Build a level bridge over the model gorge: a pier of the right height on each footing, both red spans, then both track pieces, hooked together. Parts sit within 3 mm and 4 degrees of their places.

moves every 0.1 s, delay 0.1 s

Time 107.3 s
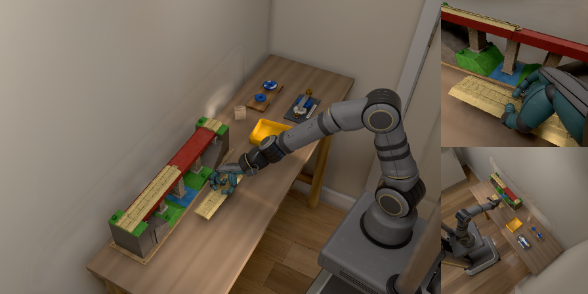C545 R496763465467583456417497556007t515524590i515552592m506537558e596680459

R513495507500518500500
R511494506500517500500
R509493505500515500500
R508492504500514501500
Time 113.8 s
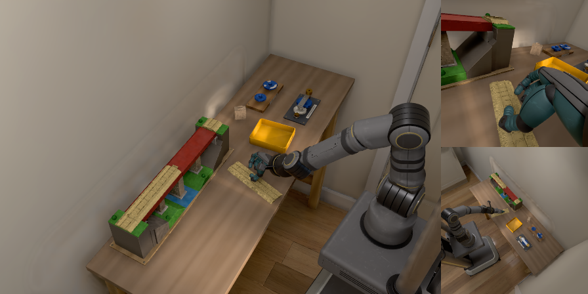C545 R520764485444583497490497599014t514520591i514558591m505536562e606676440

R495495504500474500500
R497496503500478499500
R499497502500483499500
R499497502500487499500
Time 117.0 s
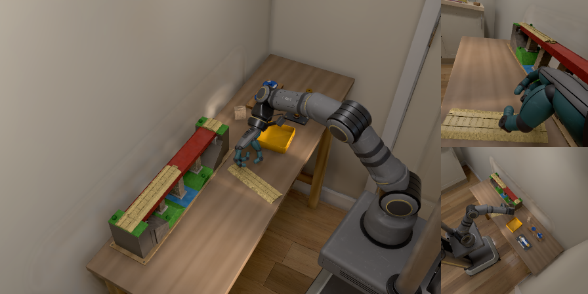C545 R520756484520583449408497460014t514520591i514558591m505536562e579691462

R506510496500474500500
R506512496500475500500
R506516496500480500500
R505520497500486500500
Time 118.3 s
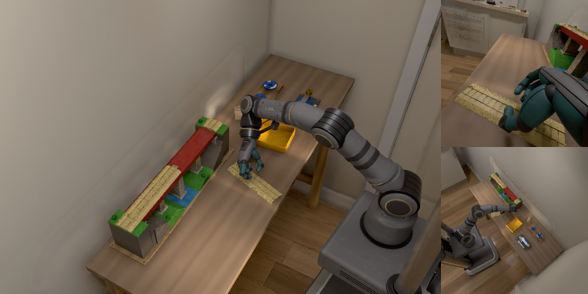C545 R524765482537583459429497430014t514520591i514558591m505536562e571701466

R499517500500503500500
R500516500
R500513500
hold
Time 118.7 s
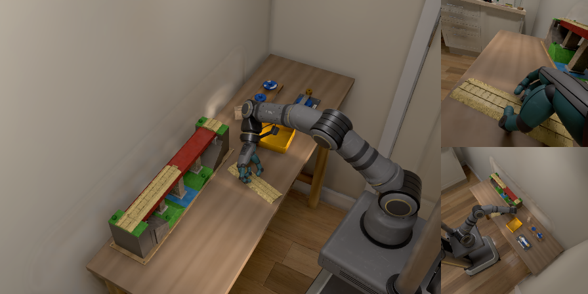C545 R523770482536583458427497432014t514520591i514558591m505536562e570702466

hold
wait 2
Rt500502500i500497500
Rt500504500i500495500
Rt500504500
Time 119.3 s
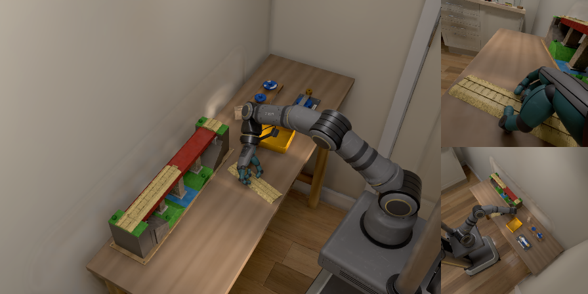C545 R523771482536583458427497432014t514521591i514558591m505536562e570703467

Rt500503500i500495500
Rt500502500i500495500
Rt500502500i500495500
R501500501t500499499i500499499
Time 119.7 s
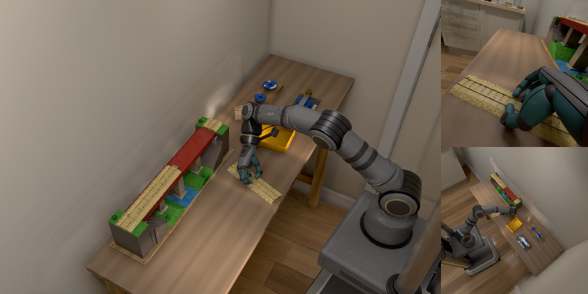C545 R523771482536583458427497432008t514524591i515552592m506536562e570702467

Rt500501498i500498498m500500498
Rt500502498i500497498
Rt500503499m500500497
hold
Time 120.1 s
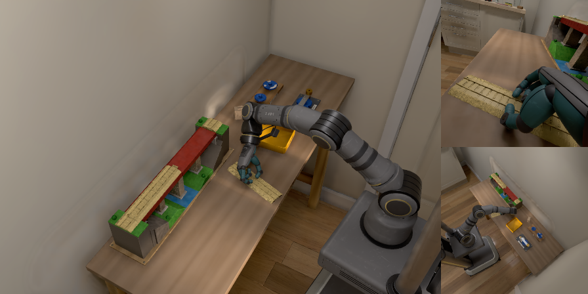C545 R523771482536583458427497432008t514524590i515552592m506537560e570703467

Rm500500498
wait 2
R500497500
R500493500
R500486500
R500481500
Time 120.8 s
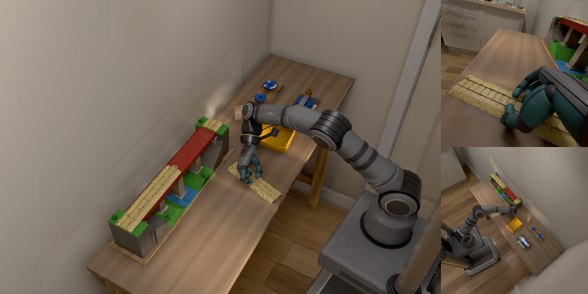C545 R523771482536583458427497432007t514524591i515552592m506537558e570702467

R500479500
R501481501
R501487501
hold
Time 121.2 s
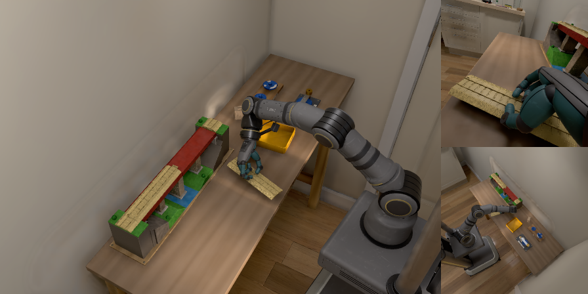C545 R523765482536583458427497432007t514524591i515552592m506537558e571700466

hold
R500498500
hold
hold
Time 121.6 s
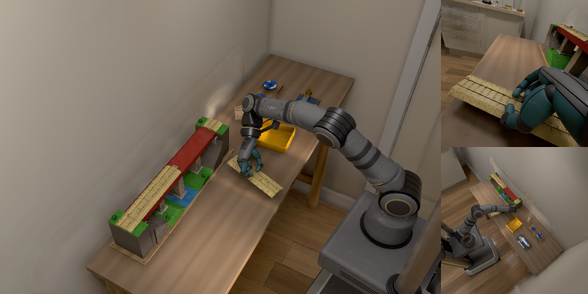C545 R523763482536583458427497432007t514524591i515552592m506537558e572700466

R500494501500503500500
R501488501500507500500
R501477501500512500500
R502468500501517501500
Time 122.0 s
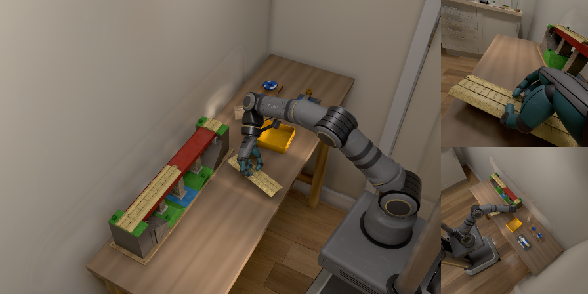C545 R523761482534583457424498435007t514524591i515552592m506537558e572699465

R500461500501521501500
R497457500501524501500
R492456501501525501500
R485457502502525501500
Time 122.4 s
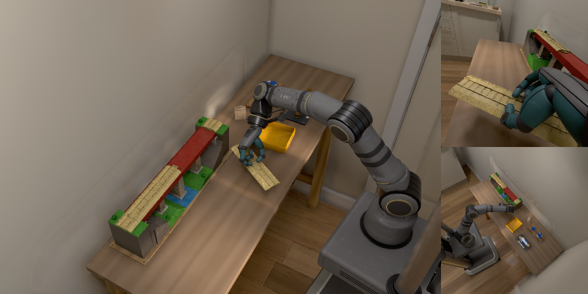C545 R523750481524584452412498453007t514524591i515552592m506537558e579691461

R477462504502525500500
R470468506502526500500
R465475508501526500500
R461480509501526501500
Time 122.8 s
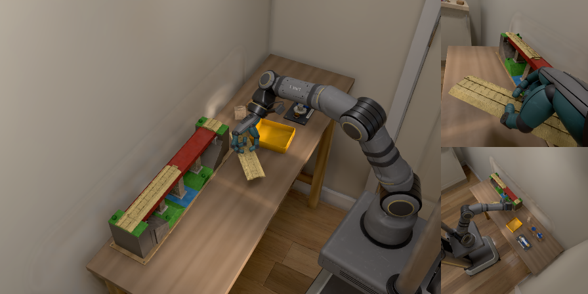C545 R515739482510585449402499478007t514524591i515552592m506537558e585685457

R458486509502526501500
R457490510502526500500
R456494510502526500500
R456497511502526500500
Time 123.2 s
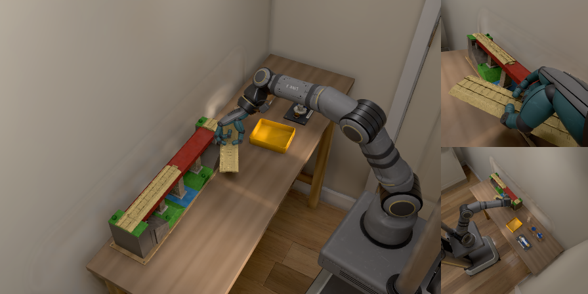C545 R502734485496586449400499506007t514524591i515552592m506537558e585685455

R456499511502526500500
R456501511502526500500
R457503511502525500500
R459505510502523500500
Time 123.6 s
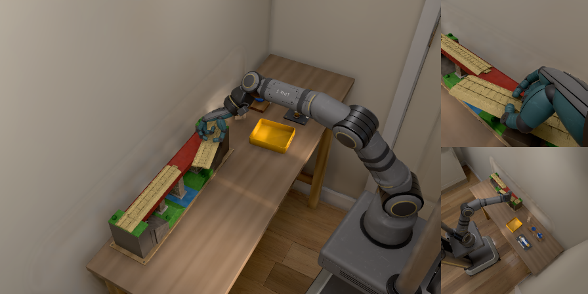C545 R488734489483587454405499532007t514524591i515552592m506537558e580687453

R465508509502517500500
R471509508502511500500
R481507505
hold
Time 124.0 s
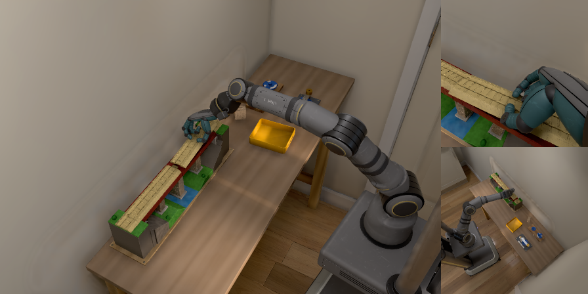C545 R477736492476588459413499549007t514524591i515552592m506537558e574692451

hold
R500500501
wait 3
R500503501499500500500
R500505501
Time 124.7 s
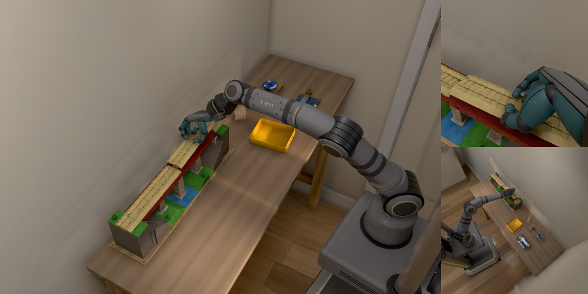C545 R475737492475588460413498550007t514524591i515552592m506537558e572694452

R500507501499500499500
R500506501
R501505500
hold
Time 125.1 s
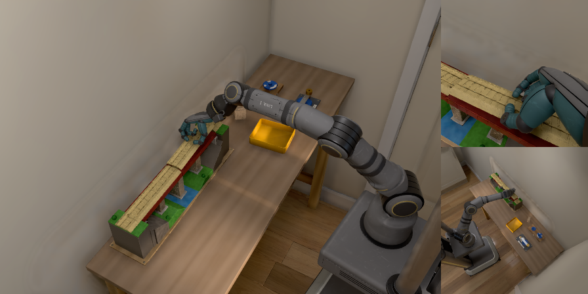C545 R475739492476588459413499550007t514524591i515552592m506537558e572695452

R501502500
R499501500
R500501500
R501501500
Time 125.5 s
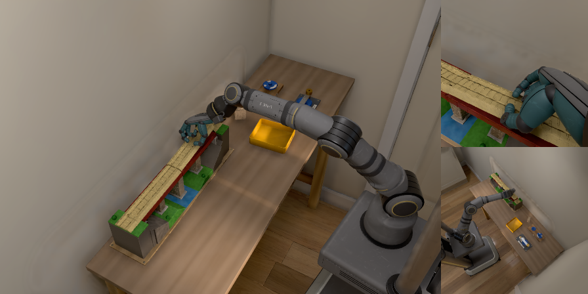C545 R475740492476588459413500550007t514524591i515552592m506537558e572695452

R501501500
R500501500
R500502500499500501500
R501502500498500502500
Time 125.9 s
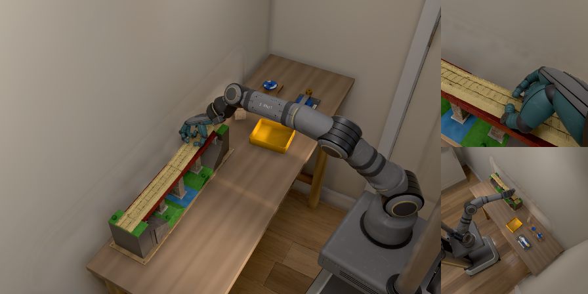C545 R475740492476588459413500550007t514524591i515552592m506537558e572695452

R502503501496500502500
R502504501495500503500
R501505502494500503500
R501505502495500503500
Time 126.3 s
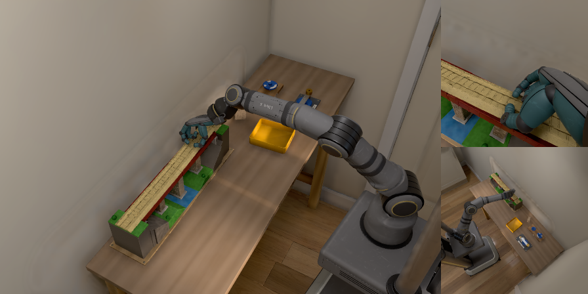C545 R475741491474586456413499550007t514524591i515552592m506537558e572694452

R501503501496500502500
R501502501
hold
hold
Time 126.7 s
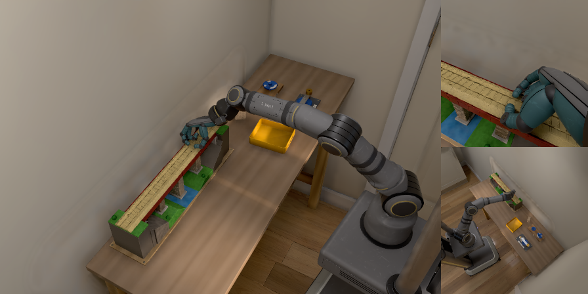C545 R475742492472583452413500550007t514524591i515552592m506537558e572695454

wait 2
Rt500501500
Ri500499500
Rt500499500i500501500
Rt500498500i500502500
Rt500497500i500503500
Rt499496500i499506500m500500502
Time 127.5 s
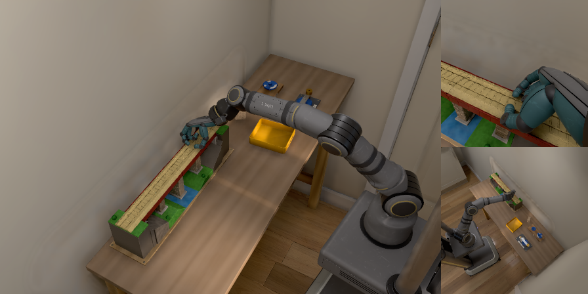C545 R475742492472583452413500550009t514523591i515553592m506537558e572695454

Rm500500503
Rt500499500
R501498501
R501493501
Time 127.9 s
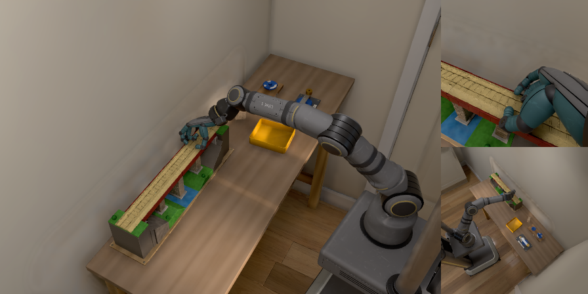C545 R475742492472583452413500550015t514520591i514558592m506536560e572695454

R502485500
R509475498m500500501
R519467494
R533465490m500500501
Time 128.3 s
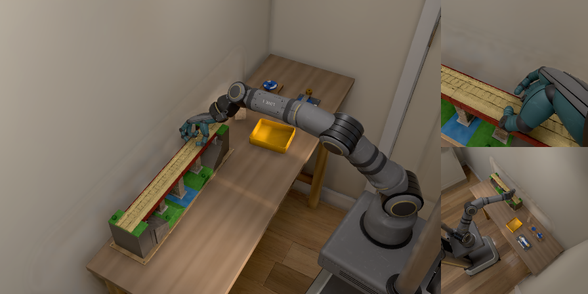C545 R476738491472583452413499550015t514520591i514558592m506536561e573694453

R544466486
R550469485
R549473485m500500501
R542479487
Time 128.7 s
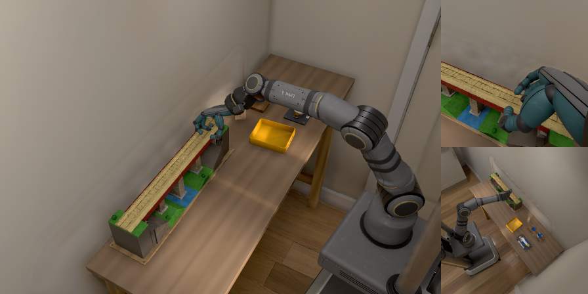C545 R489727487471583453414499550015t514520591i514558592m506536562e584684449

R532485491
R520491495
hold
R504498499
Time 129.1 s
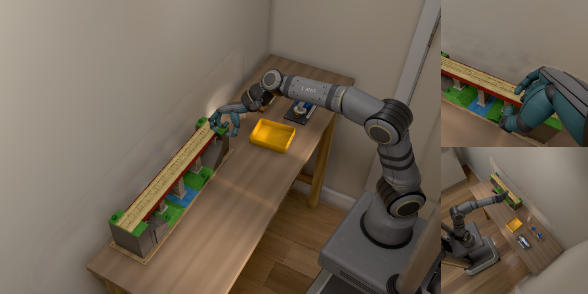C545 R499723484472583452413499550015t514520591i514558592m506536563e596678447

hold
hold
hold
hold
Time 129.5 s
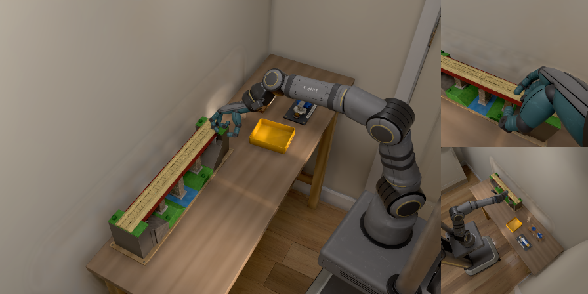C545 R499723484472583452413499550015t514520591i514559592m506536563e597678447

hold
hold
hold
hold
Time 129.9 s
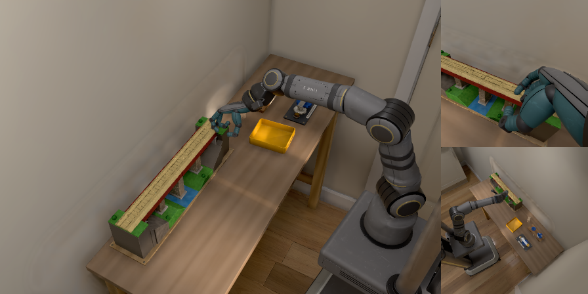C545 R499722484472583452413500550015t514520591i514558592m506536563e597678447

done
